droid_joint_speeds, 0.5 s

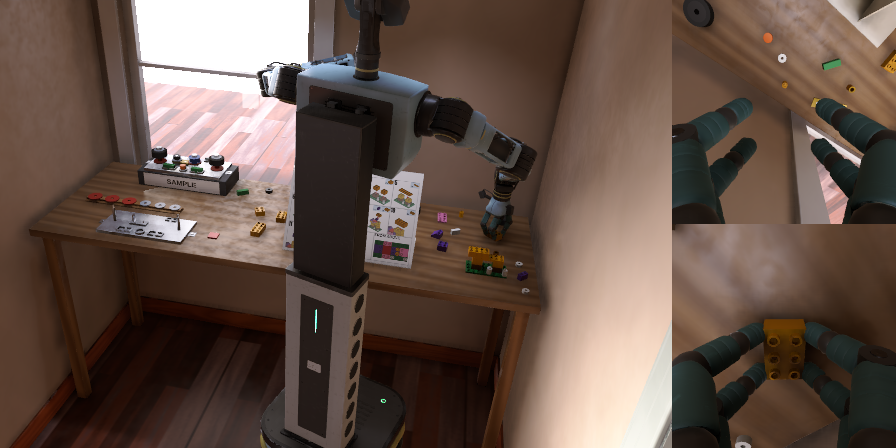R joints 51 38 -82 57 72 -60 45, 508 -316 828, 0 0 -100, 91 -41 0, 24, tips 19 -20 130, 19 21 131, -19 20 131, -19 -20 131. L joints 65 49 -62 110 77 -104 18, 449 199 1124, 0 0 -100, -79 61 0, 47, tips 19 31 131, 19 -32 131, -19 -31 131, -19 31 131. Torso joints 863. Base. Camera -1383 -671 1904, 77 39 -50, 48 -88 5

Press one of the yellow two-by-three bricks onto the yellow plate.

[0.07, 0.74, -0.02, 1.12, -0.06, -0.19, -0.15, 0.92, 0.000, 0.000, 0.000, 0.000, 0.000, 0.000, 0.000, 0.000, 0.000, 0.000, 0.000, 0.000, 0.00, 0.00, 0.00, 0.00, 0.00, 0.00, 0.00, 0.58, 0.000, 0.000, 0.000, 0.000, 0.000, 0.000, 0.000, 0.000, 0.000, 0.000, 0.000, 0.000, 0.000, 0.000, 0.000, 0.000]
